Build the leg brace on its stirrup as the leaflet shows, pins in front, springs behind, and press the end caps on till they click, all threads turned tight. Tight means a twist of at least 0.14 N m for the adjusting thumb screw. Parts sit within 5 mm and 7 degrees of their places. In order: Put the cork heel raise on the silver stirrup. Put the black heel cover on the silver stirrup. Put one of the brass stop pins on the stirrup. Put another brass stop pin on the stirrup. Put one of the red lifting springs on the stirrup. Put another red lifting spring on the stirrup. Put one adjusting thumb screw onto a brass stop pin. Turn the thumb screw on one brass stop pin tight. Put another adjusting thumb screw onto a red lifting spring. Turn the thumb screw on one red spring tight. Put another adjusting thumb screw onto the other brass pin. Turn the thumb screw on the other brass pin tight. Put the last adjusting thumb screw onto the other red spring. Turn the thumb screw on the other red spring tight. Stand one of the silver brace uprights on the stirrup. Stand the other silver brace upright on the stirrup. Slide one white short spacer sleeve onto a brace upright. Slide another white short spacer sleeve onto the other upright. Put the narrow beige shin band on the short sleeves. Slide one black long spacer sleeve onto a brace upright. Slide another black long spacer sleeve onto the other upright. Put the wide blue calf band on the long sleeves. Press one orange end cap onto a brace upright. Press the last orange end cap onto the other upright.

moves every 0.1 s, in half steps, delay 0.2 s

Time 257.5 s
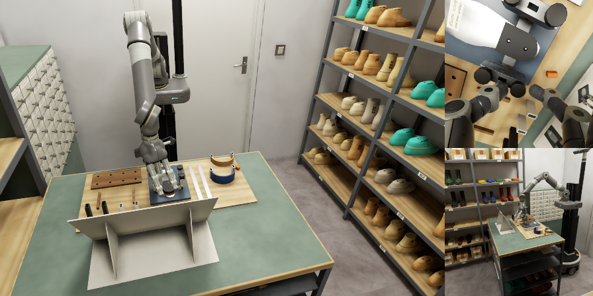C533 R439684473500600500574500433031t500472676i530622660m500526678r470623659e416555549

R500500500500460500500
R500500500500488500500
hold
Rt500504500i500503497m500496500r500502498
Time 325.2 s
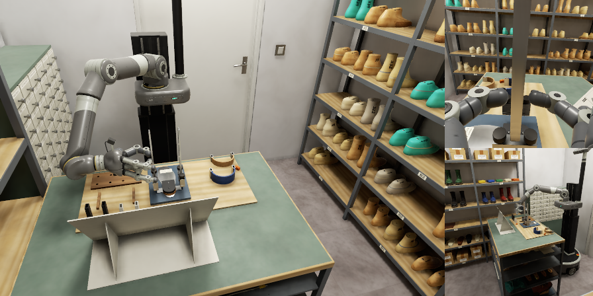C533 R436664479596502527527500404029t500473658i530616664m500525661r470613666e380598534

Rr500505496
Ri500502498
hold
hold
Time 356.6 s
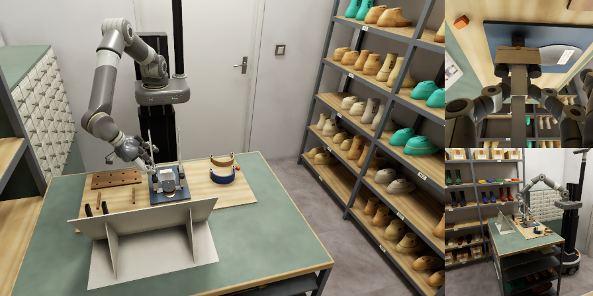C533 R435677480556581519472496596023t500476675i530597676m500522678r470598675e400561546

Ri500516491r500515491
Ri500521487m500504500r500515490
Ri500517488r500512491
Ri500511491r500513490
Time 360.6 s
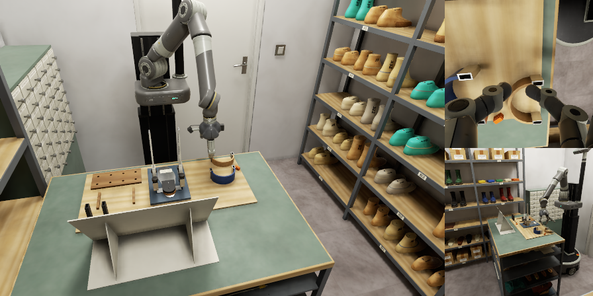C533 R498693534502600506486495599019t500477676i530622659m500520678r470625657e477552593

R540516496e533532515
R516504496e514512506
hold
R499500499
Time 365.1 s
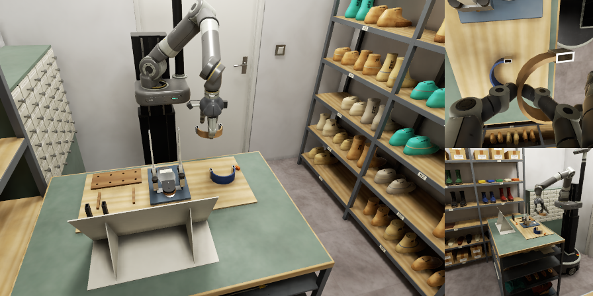C533 R491651514500600505486495599001t500487675i530606672m500511678r470599675e476547602

R442420428
R442424426
R442428423
R444430421
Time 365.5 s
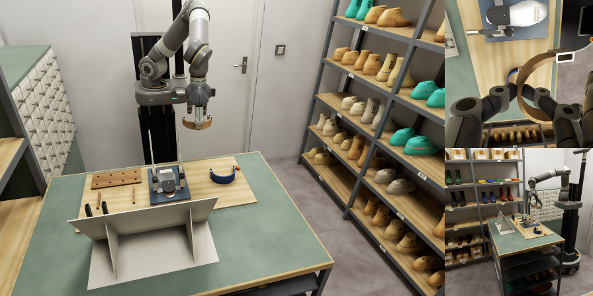C533 R478632499499600505486495599001t500487675i530606672m500511678r470595676e469546590

R444434419
R444438416
R447446419e451528417
R455454427e449530422
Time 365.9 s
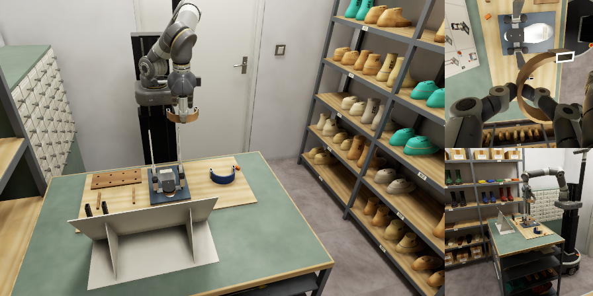C533 R465617481499600505486494599001t500487675i530606672m500511678r470595676e461550574

R467468446
R482484465
R494494484
hold
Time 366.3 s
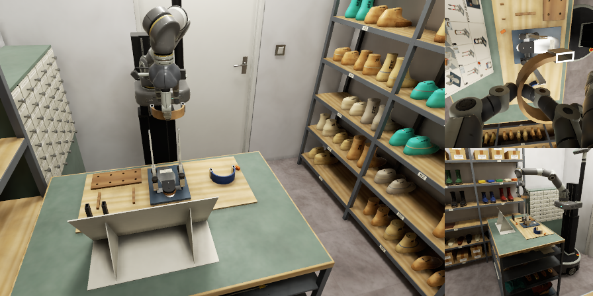C533 R456608467499600506486494599001t500487675i530606672m500511678r470595676e452556560

hold
hold
hold
R497514503
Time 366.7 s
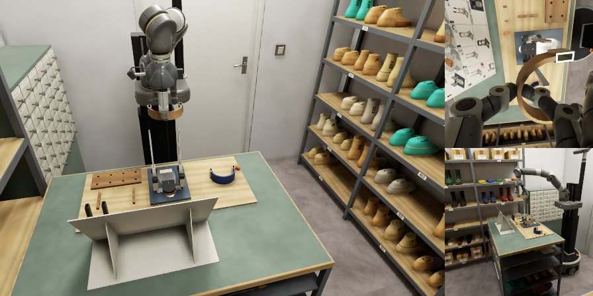C533 R456608466499600505486495599001t500487675i530606672m500511678r470595676e452556559

R493530504503502500500
R490546507504502502500
R487558507504502502500
R487560507504502502500
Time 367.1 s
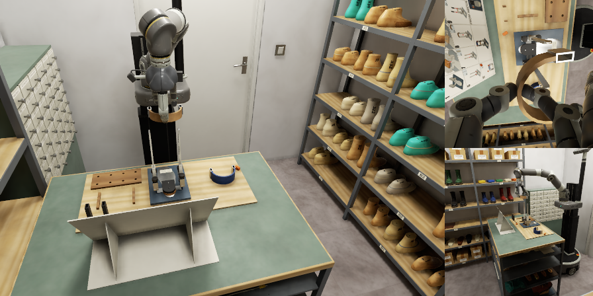C533 R455612467499600506487494599001t500487675i530606672m500511678r470595676e453557560

R490554507503502500500
R494542503503502500500
R499528501
R499524501
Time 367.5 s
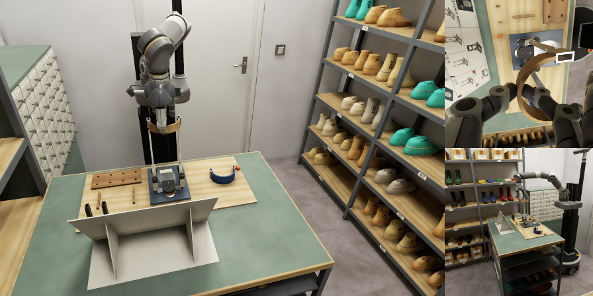C533 R453625468499600509488491599001t500487675i530606672m500511678r470595676e456558560

R500530503
R500546500
R501560499
R500568500
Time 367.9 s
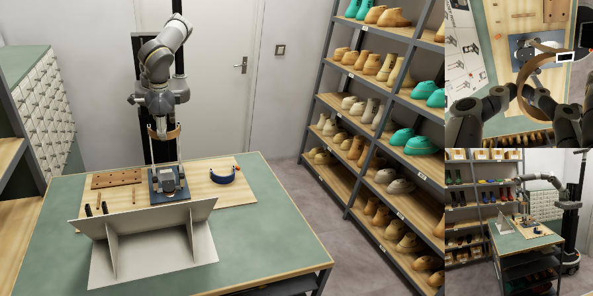C533 R452632468499600510488490599001t500487675i530606672m500511678r470595676e458560560

R499568501
R499568501
R500570500
R500570500
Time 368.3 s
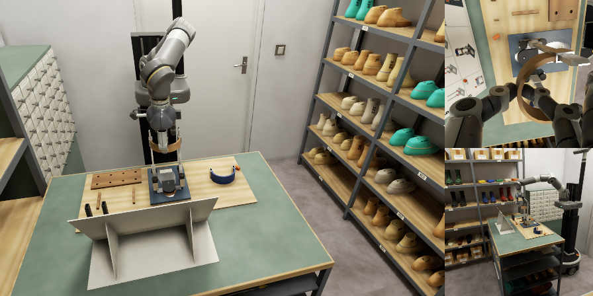C533 R452647468499599510488490599001t500487675i530606672m500511678r470595676e461564558

R500568500
R499558501
R499548501
R501536501
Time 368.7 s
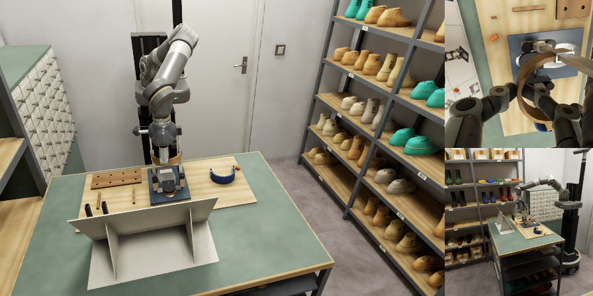C533 R452662468499599510488490599001t500487675i530606672m500511678r470595676e463570556

R500524500
R500510500
hold
hold
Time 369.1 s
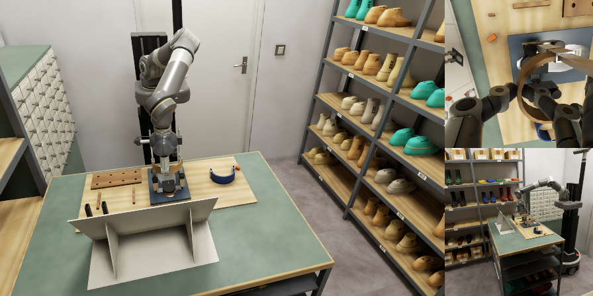C533 R453669468499599510488490599001t500487675i530606672m500511678r470595676e464572555

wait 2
Rt500508497i500501499m500487495
Rt500501499i500501500m500498499
Rt500499500m500501500
Rt500497500m500502500
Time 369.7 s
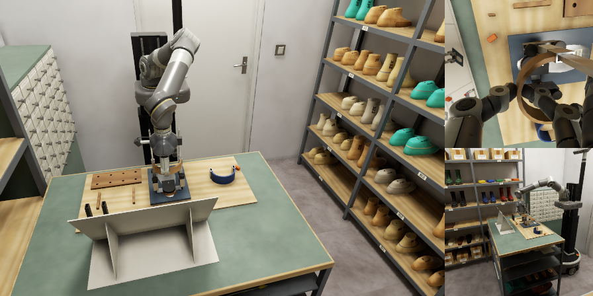C533 R452669468499600510488490599001t500487675i530605672m500511678r470595676e464572555

Rt500497500i500501499m500503500
Rt500494500i500503498m500506500r500505498
Rt500493500i500511493m500507500r500517491
Ri500514490r500520489
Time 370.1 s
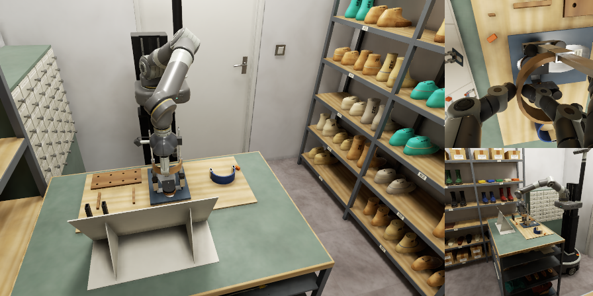C533 R452669468499600510488490599007t500484676i530606671m500514678r470595676e464572555

R500500500i500513490r500519488
Ri500509492r500515489
Ri500505495r500510492
Rr500507494
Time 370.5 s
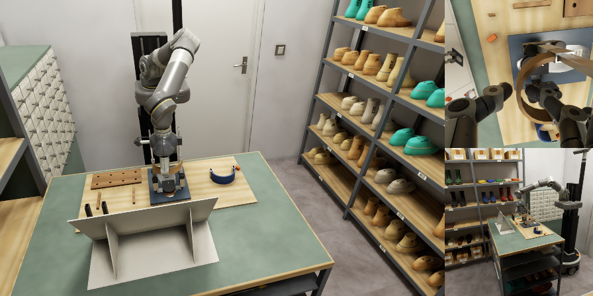C533 R452669468499600510488490599019t500477676i530620661m500520678r470616665e464572555

Ri500503497
hold
Ri500503497
R500494500i500503497
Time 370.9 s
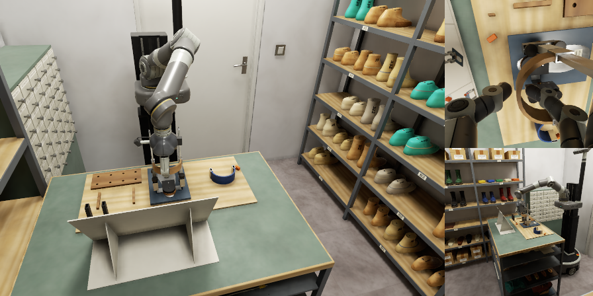C533 R452669468499600510488490599020t500477676i530618663m500520678r470624657e464572555

R500480500
R500460500i500505496
R500434500
R494412497
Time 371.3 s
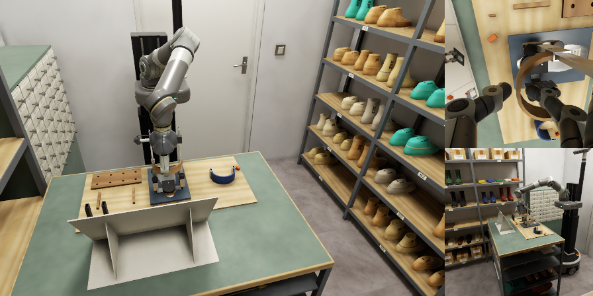C533 R452665468499600509488490599020t500477676i530616665m500520678r470624657e464570556

R486394494i500505496
R472392488500500500500i500504496
R455404481497498500500
R442428472496498498500t500493500i500504496m500507500
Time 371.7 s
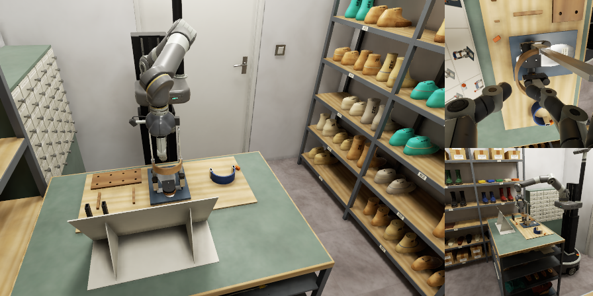C533 R449643467498600509488491599020t500477676i530622660m500520678r470624657e458562558

R428460466496500498500t500492500i500503497m500509500
R415494461493498498500
R405528457493496498500m500504500
R404552458493494498500t500498500i500503497
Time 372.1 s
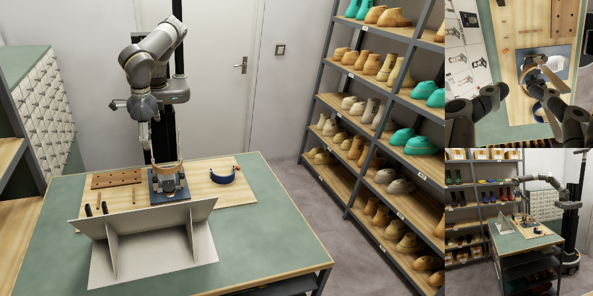C533 R434633459499600505486495599034t500471676i530620661m500528678r470624657e449561554

R408570460493492498500
R417584463494490500500i500503497
R423594467496490501500i500503497
R432602470497490500500i500503497
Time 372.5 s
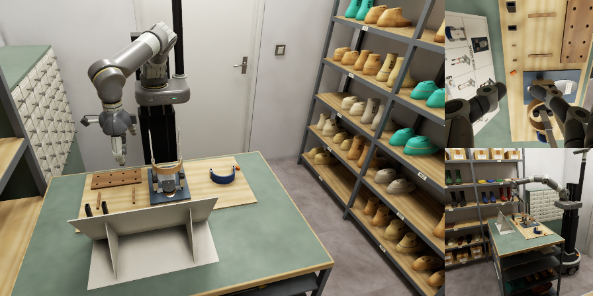C533 R414647450500600501481499598037t500469676i530619662m500529678r470624657e439568545

R439606475497492500500i500503497
R446608479497494500500i500503497
R460602486
R472590490499498501500i500505496
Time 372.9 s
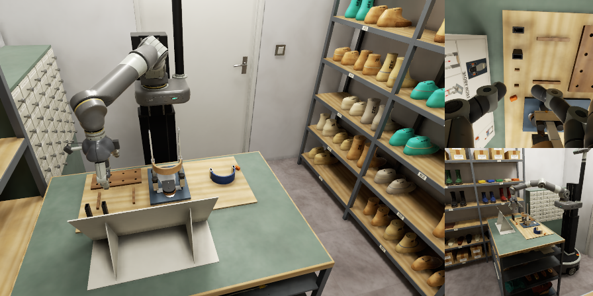C533 R400670445500600501474499597037t500469676i530616664m500529678r470624657e431581536

R486562494
R496536498
R499516501i500505496
Ri500505496
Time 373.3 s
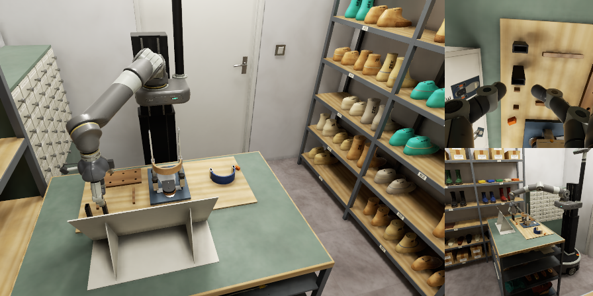C533 R396685443500600501473499596037t500469676i530620661m500529678r470624657e429588532

hold
R503498500
Ri500502498
hold
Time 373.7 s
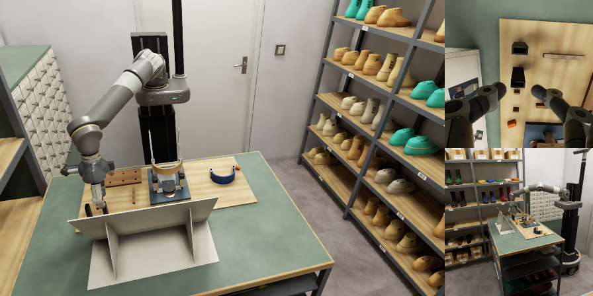C533 R396685443500600500473500596037t500469676i530623659m500529678r470624657e429588532

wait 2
R500508500
R500518500500502500500
R500526500
R500526500
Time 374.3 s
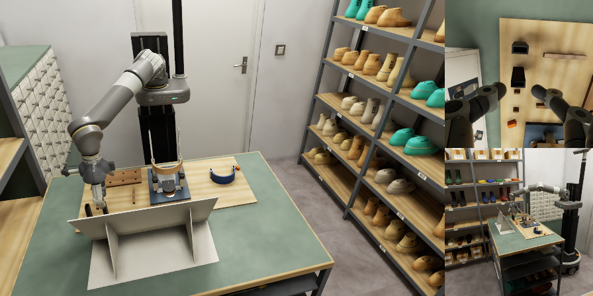C533 R396687443500600500474500597037t500469676i530623659m500529678r470624657e429589532

R500524500
R500520500
R500512500
R500504500499500499500
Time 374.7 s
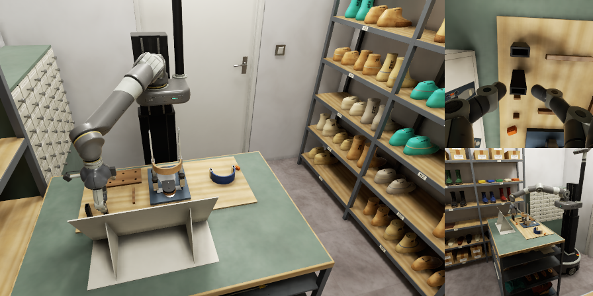C533 R396692443500600500474500597037t500469676i530623659m500529678r470624657e429592531

hold
Rt500504500i500502498m500496500
Rt500505500m500495500
Rm500495500
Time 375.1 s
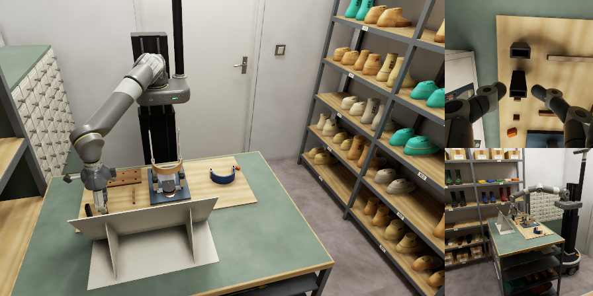C533 R396693443500600500474500597036t500469676i530623659m500529678r470624657e429592531

Rt500505500m500495500
Rt500505500m500495500
Rt500505500m500495500
Rt500505500m500495500
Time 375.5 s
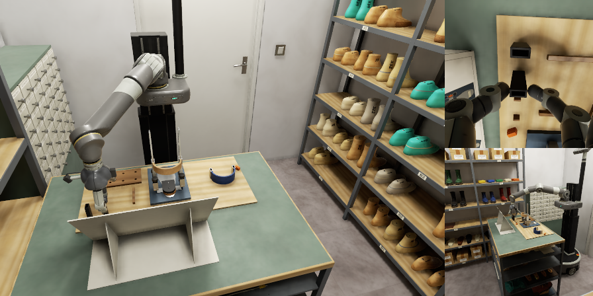C533 R396693443500600500474500597024t500475676i530622659m500522678r470624657e429592531

Rt500502499i500502498m500495498r500499501
Rt500506498i500499501m500489496r500493506
Rt500509496i500494505m500484493
Ri500492507m500486494r500492506
Rt500510497i500491507m500485495r500492506
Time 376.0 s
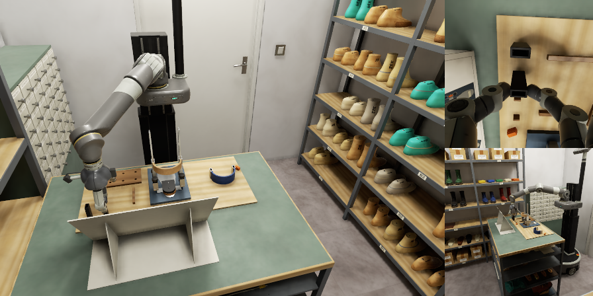C533 R396693443500600500474500597020t500477676i530620661m500520678r470620661e429592531

Ri500492506r500492506
Rr500492505
Ri500497502r500492505
Rr500492505
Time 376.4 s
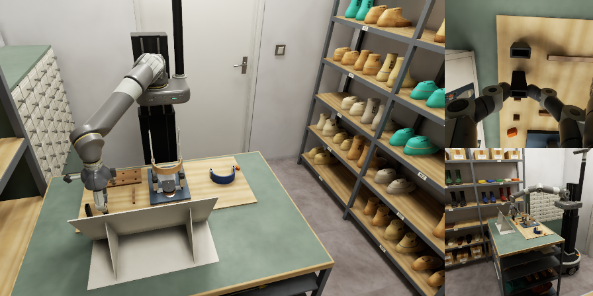C533 R396693443500600500474500597020t500477676i530610669m500520678r470611668e429592531

Rr500492505
Ri500499500r500492505
R497500500
Ri500498501r500496502
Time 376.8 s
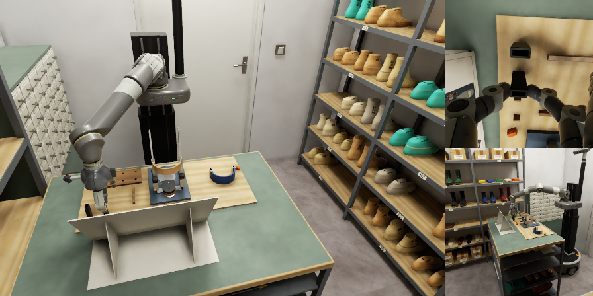C533 R396693443500600500474500597020t500477676i530608670m500521678r470601674e429592531

R500500500i500494503
hold
hold
R500486500i500495503r500499500
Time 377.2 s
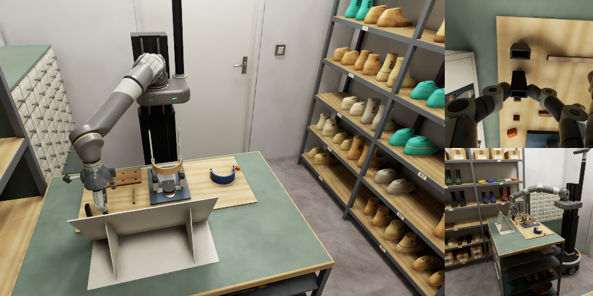C533 R396693443500600500474500597020t500477676i530603673m500521678r470597676e429592531

R500470500i500495502
R500452500
R503438503r500498500
R512414508i500498501
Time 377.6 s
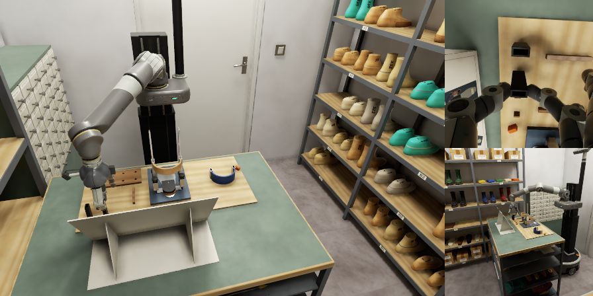C533 R396687443500600499474501597020t500477676i530597675m500521678r470596676e429589532

R526394514
R543388523
R558392531
R569400540
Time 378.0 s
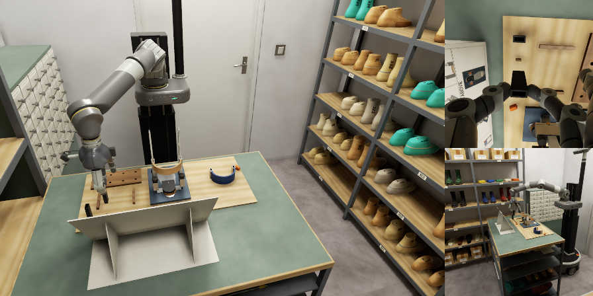C533 R402665446500600499474501597020t500477676i530595676m500521678r470594676e433576538

R576408544
R580414548503498500500
R583418551
R584420553
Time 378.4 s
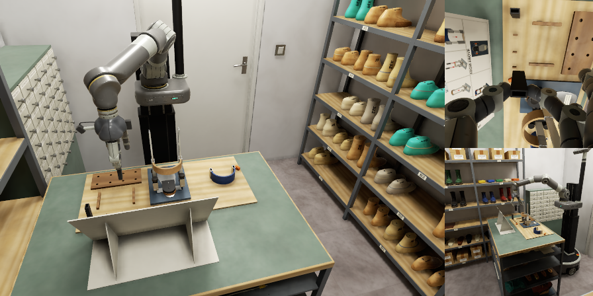C533 R418645455501600499474501596020t500477676i530595676m500521678r470594676e443561551

R588424554
R588428557
R588430560
R587428561
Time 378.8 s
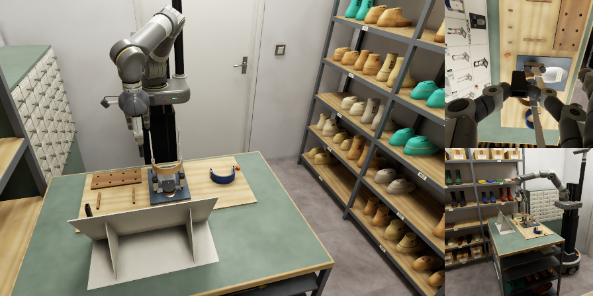C533 R437628467501600499473501596020t500477676i530595676m500521678r470594676e451550566

R587430561e524472562
R583434560
R573444555
R552460542
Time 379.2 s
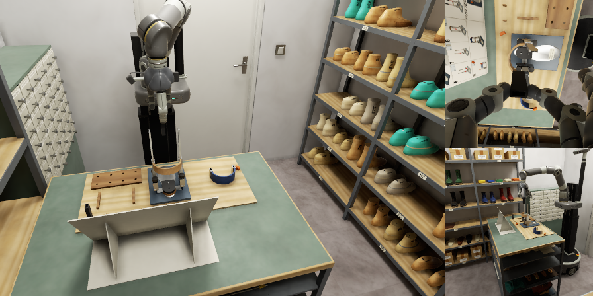C533 R455612481501600499473501596020t500477676i530595676m500521678r470594676e455542581

R532478525
R515492511
hold
hold
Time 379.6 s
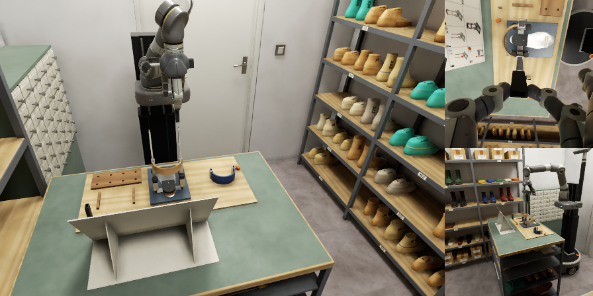C533 R463606487500600499474501596020t500477676i530595676m500521678r470594676e456540586

hold
R501512501501500501500
R501526501503502503500
R501534501
